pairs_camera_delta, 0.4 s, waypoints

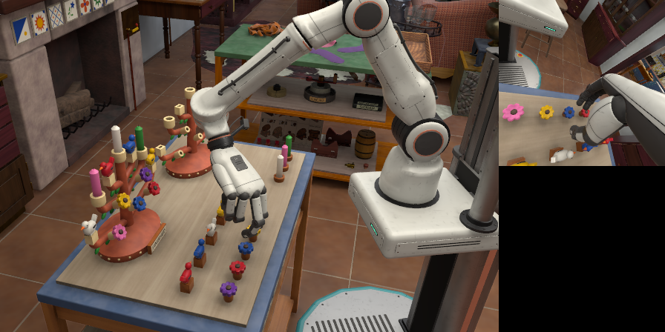R -25 140 1232, -14 88 45, 68 42 -60, 53, tips 21 29 177, 34 104 178, 9 104 178, -14 57 94, -30 56 85. Base. Camera 879, 3 -85 -52

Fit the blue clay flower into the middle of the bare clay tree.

position x=+16 y=+29 z=-8 rotation rx=+4.6 ry=-4.3 rz=-9.0 grip=-1 thumb thumb_x=+0 thumb_y=+0 thumb_z=+0 index index_x=+0 index_y=+1 index_z=+0 ring ring_x=+0 ring_y=+0 ring_z=+0 little little_x=+0 little_y=+0 little_z=+0 | base forward=+0 left=+0 turn_left=+0.0
